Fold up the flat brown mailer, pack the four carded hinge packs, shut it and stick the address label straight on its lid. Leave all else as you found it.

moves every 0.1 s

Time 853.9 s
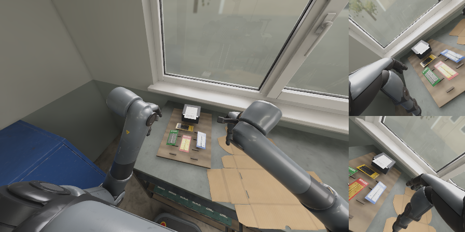C544 R560601330500600501526499597096t517487622i529606624m506607625r482607621e610596248 L476599338500600499474499403096t517513622i529394623m506393625r482393621e443622270 E516545

hold
E492506
E474518
E457529
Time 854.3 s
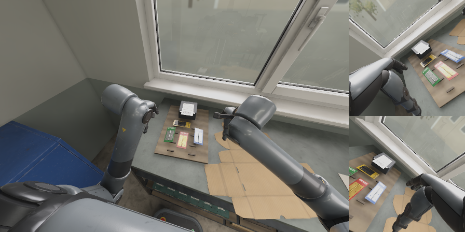C547 R554600334500600501521499598096t517487622i529606624m506607625r482607621e608595254 L470599337500600499480499402096t517513622i529394623m506393625r482393621e441622268 E513547

E455530
hold
hold
hold
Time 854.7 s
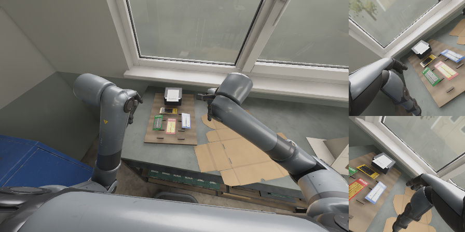C552 R540599341499600501508499600096t517487622i529606624m506607625r482607621e604594269 L456597333500600499493499400096t517513622i529394623m506393625r482393621e436620260 E505552

hold
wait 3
B500500501
B498500507
B496500518
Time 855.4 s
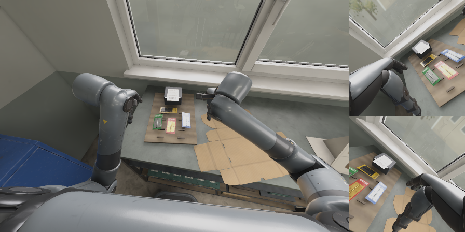C552 R539599341499600501507499600096t517487622i529606624m506607625r482607621e604594269 L456597332500600499493499400096t517513622i529394623m506393625r482393621e436620261 E505552

B494500530
R498499499 L498500499 B492500539
L498500499 B489500548
B488499556
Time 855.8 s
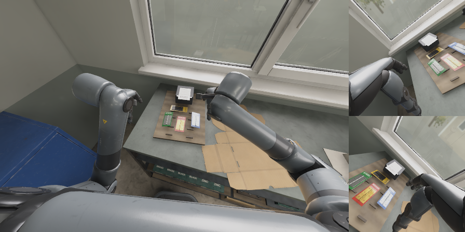C552 R539599341499600501507499600096t517487622i529606624m506607625r482607621e605594268 L456597332500600499493499400096t517513622i529394623m506393625r482393621e437620262 E505552

R499500499 B486499564
L499499499 B485499569
B484499573
B483499578
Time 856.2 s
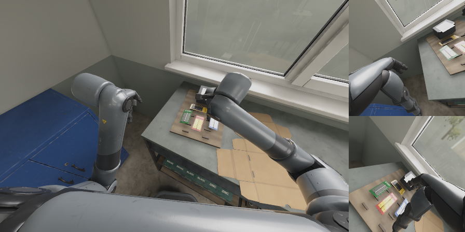C552 R539599341499600501507499600096t517487622i529606624m506607625r482607621e605594268 L456597332500600499493499400096t517513622i529394623m506393625r482393621e438620263 E505552

R500499500 B482499581
L500500499 B482499583
B482498582
B482499580
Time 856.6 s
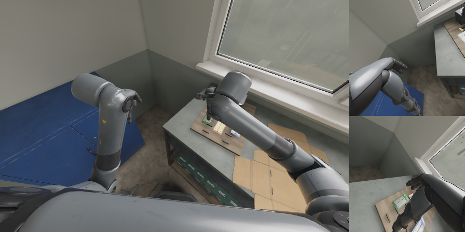C552 R539599341499600501507499600096t517487622i529606624m506607625r482607621e606594268 L456597332500600499493499400096t517513622i529394623m506393625r482393621e438620263 E505552

B483499577
B484499573
B485499568
B486499560
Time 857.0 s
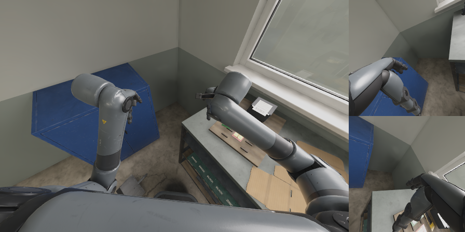C552 R539599341500600501507499600096t517487622i529606624m506607625r482607621e605594268 L456597332500600499493499400096t517513622i529394623m506393625r482393621e437620262 E505552

B488499552
B490499544
B492499535
R502501500 L502500501 B495499525
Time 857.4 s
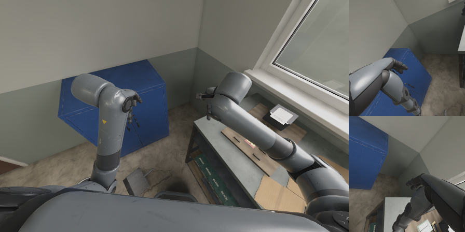C552 R539599341500600501507499600096t517487622i529606624m506607625r482607621e604594269 L456597332500600499493499400096t517513622i529394623m506393625r482393621e437620261 E505552

B497500514
L502500501 B498500504
B492500498
B483500493
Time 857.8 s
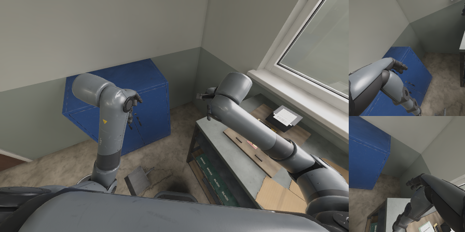C552 R539599341499600500507500600096t517487622i529606623m506607625r482607621e604594269 L456597332500600499493499400096t517513622i529394623m506393625r482393621e436620260 E505552

R500498497 B471500489
B461500484
B452501481
B444501478
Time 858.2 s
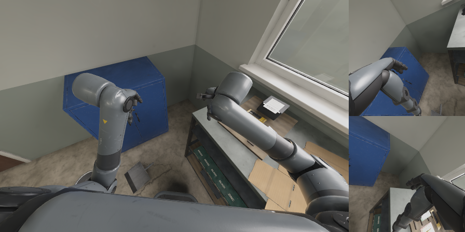C552 R539599341499600501507500600096t517487622i529606623m506607625r482607621e604594274 L456597332500600499493499400096t517513622i529394623m506393625r482393621e436620263 E505552

R501500499 B438501478
B435501478
B433501476
B433501476
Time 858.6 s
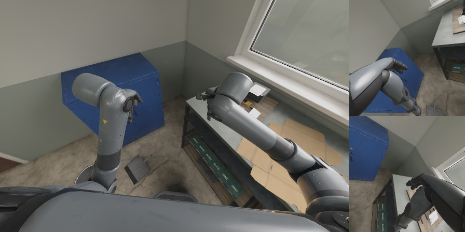C552 R540599341499600501507499600096t517487622i529606623m506607625r482607621e604594274 L456597332500600499493499400096t517513622i529394623m506393625r482393621e436620263 E505552

L500500500 B435501477
B439501478
B445501480
B453501483
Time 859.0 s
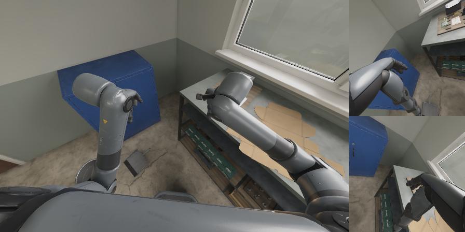C552 R540599341499600501507499600096t517487622i529606623m506607625r482607621e604594274 L456597333500600499493499400096t517513622i529394623m506393625r482393621e436620263 E505552

B461501486
B471501490
B482500495
B493500499
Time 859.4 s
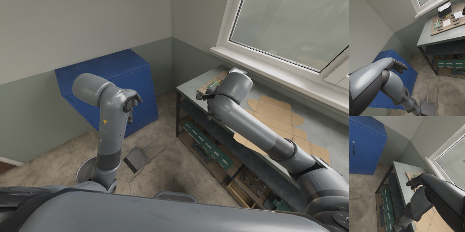C552 R540598341499600501507499600096t517487622i529606623m506607625r482607621e604594271 L456597333500600500493500400096t517513622i529394623m506393625r482393621e436620262 E505552

B500500495
B504500484
B505500471
B506500459
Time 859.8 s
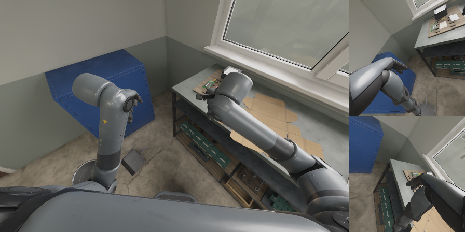C552 R540599341500600501507499600096t517487622i529606623m506607625r482607621e604594270 L456597332500600499493499400096t517513622i529394623m506393625r482393621e436620259 E505552

L502499499 B508500450
B509500441
R501500501 B510500434
L501500501 B511500427
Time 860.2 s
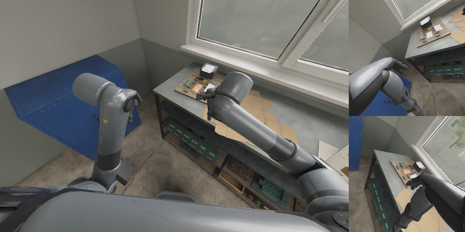C552 R540599341500600501507499600096t517487622i529606623m506607625r482607621e603594271 L456597333500600499493499400096t517513622i529394623m506393625r482393621e435620258 E505552

R501500499 B512500423
B512499420
R501500499 B512499419
B512499421
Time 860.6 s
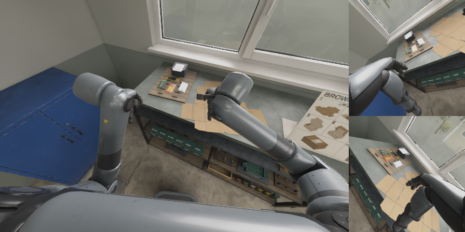C552 R540599341499600501507499600096t517487622i529606623m506607625r482607621e603594271 L456597333500600499493499400096t517513622i529394623m506393625r482393621e435620258 E505552

B512499424
B511499428
B510500435
B509500443
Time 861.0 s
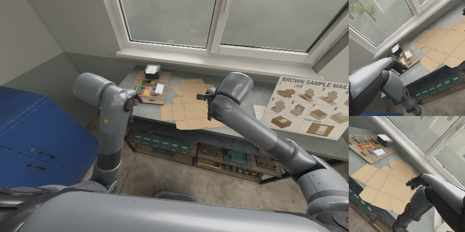C552 R540599341499600501507499600096t517487622i529606623m506607625r482607621e603594271 L456597333500600499493499400096t517513622i529394623m506393625r482393621e435620259 E505552

B507500452
B506500461
R498499500 L498500499 B504500473
B502500485
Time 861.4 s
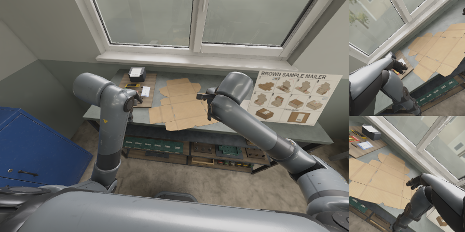C552 R540599341499600501507499600096t517487622i529606623m506607625r482607621e604594270 L456597333500600499493499400096t517513622i529394623m506393625r482393621e436620260 E505552

R498500500 L498500499
hold
hold
hold
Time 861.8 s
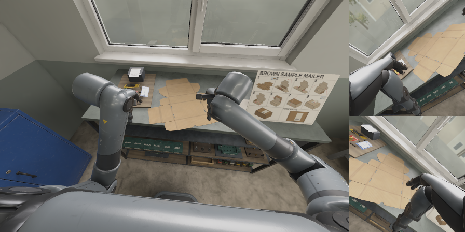C552 R540599341499600501507499600096t517487622i529606623m506607625r482607621e604594270 L456597332500600499493499400096t517513622i529394623m506393625r482393621e436620260 E505552

hold
hold
R500504500e500504500 L500504500e500504500
R500511500e500511500 L500511500e500511500
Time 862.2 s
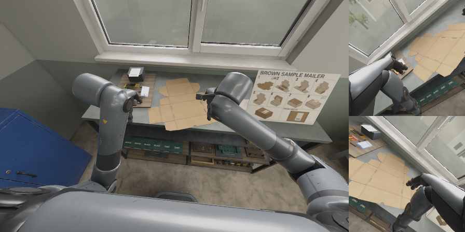C552 R539599341499600501507499600096t517487622i529606623m506607625r482607621e604594270 L456597333500600499493499400096t517513622i529394623m506393625r482393621e436620260 E505552

R500518500e500518500 L500518500e500518500
R500519500e500520501 L500519500e500520501
R500515500e500516501 L500515500e500516501
hold
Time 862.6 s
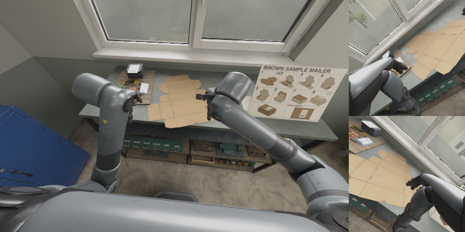C552 R540599341499600501507499600096t517487622i529606623m506607625r482607621e604594269 L456597332500600499493499400096t517513622i529394623m506393625r482393621e436620260 E505552

hold
hold
hold
hold
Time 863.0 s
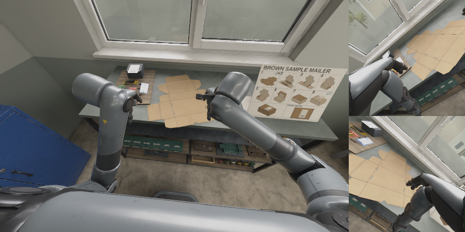C552 R539599341499600501507499600096t517487622i529606623m506607625r482607621e604594270 L456597332500600499493499400096t517513622i529394623m506393625r482393621e436620260 E505552

Rt513493497i501508496m500509498r499509497
Rt514490496i501506497m500514496r499513495
Rt514492496m500514495r499513494
Rt515496497i501506498m500514495r499513493
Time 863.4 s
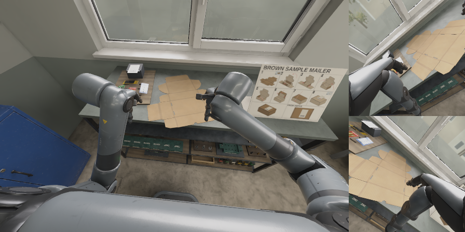C552 R539599341499600501507499600096t530479619i529608622m506619621r481618617e604594270 L456597332500600499493499400096t517513622i529394623m506393625r482393621e436620260 E505552

Rt515498497m500513494r499512493
Rt515499497i501506497m500513493r499512492
Rt515499496i501506497m500513492r499512491
Rt515500496i501507496m500510494r499511491
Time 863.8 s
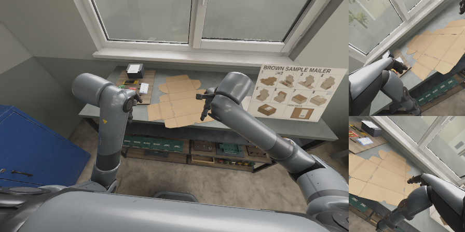C552 R539599341499600501507499600096t550477615i530617618m506637612r479635606e604594270 L456597332500600499493499400096t517513622i529394623m506393625r482393621e436620260 E505552

Rt514501495i501506496m500507496r499510491
Rt514501495i501505497m500505497r499507492
Rt514502494i501507495m500505497
Rt514502494i501508494m500504497
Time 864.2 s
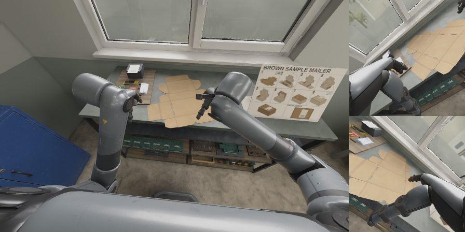C552 R539599341499600501507499600096t566479609i531623615m506643609r478643598e604594270 L456597332500600499493499400096t517513622i529394623m506393625r482393621e436620260 E505552

Rt513502493m500504497r500501499
Rt513503493i501508494m500504498 Lt517491502i501493497m500497500
Rt513503492i501509492m500503498 Lt548462497i502482491m500484497r499493497
Rt512503492i501508493m500503498 Lt560431480i503470480m500471491r498480491
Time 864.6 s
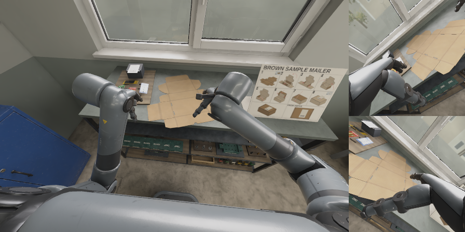C552 R539599341499600501507499600096t584482599i532634606m506649605r478644597e604594270 L456597332500600499493499400095t548494624i530383619m506384624r482390620e436620260 E505552

Rt512503491i501505494m500504496 Lt541411460i503471477m500463482r497474486
Rt511503491i501506493 Lt499416454i502481483m500470481r497473481
Rt511504490i501506494 Lt479445468i501493493m500483486r498485488
Rt510504489 Lt478474486i500496495m500493492r499490491
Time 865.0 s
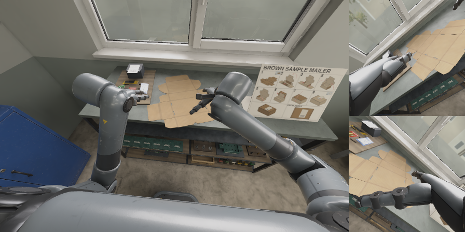C552 R539599341499600501507499600096t598486588i533642597m506653602r478644597e604594270 L456597332500600499493499400031t566402576i533359599m506349604r479361602e436620260 E505552

Rt510504489 Li500498497r499495495
R503502503500499500500t509505489i500500499 L501502502t495497499r500496496
R515509517498493500500t509505489i500501498 L505509510498500500500e494499503
R530516533496487499500t508505488i500501499 L511517520497499500500e493497507
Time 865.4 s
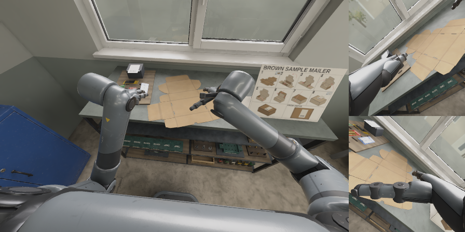C552 R544601346500600499500501600096t610492574i533643596m506653602r478644597e606593269 L457599336500600497493497400028t559397574i533358596m506347601r478356597e436619261 E505552

R538519542496484499500t508506488i500499500 L514522526496499501500e493496510
R539520544497484499500t507506488i500499501 L514523527496499501500e497496511
R538519543497484499500t506506488 L513522526496499500500
R538519541497484499500t506506487 L512521525497499500500
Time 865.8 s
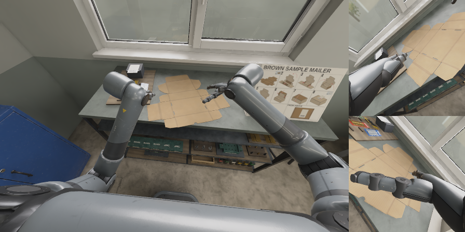C552 R559610364503600492477508597096t618500559i533643596m506653601r478644597e609588270 L463609346499600491495491401028t558397574i533358596m506347601r478356597e434618266 E505552

R538519541497484499500t505506487 L513522525497500500500
R538520542497484499500t504506487 L513522526497500500500
R537520543497484499500t504506486 L513521526497499500500
R536520542497484499500t503506488 L512522525497499500500
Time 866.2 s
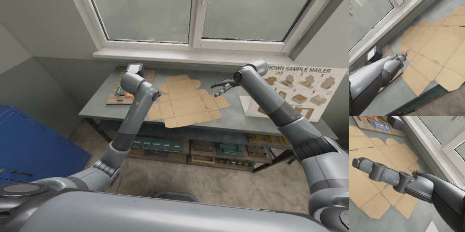C552 R575618382507599488454514588096t624507543i533643596m506653601r478644597e605582279 L468618357499599485495485401028t558397574i533358596m506347601r478356597e437616272 E505552

R531522538497486499500 L510524524497499500500
R524525533498489499500 L507527521498499500500
R513531525500493499500 L503533517499500500500
R504533517 L499534513
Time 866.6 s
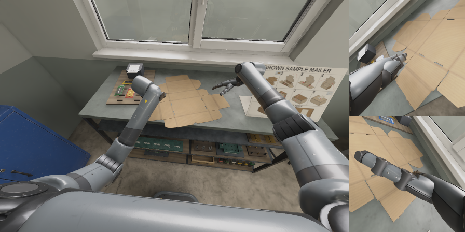C552 R583628394509599486443517580096t625510537i533643596m506653601r478644597e592575294 L471629365499598481496481402028t558397574i533358596m506347601r478356597e439614275 E505552

R500522508501499499500 L498522507
R499507503 L499508502
hold
hold
